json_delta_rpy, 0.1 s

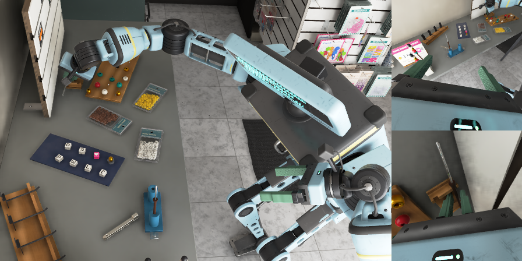R 655 -615 827, 22 -56 -80, 78 -39 48, 18. L 378 191 1072, 60 -62 -50, -79 -53 -30, 110. Base. Camera 870 590 1832, -38 -58 -72, -89 44 11

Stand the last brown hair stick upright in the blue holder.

{"right": {"grip": 0.00}}
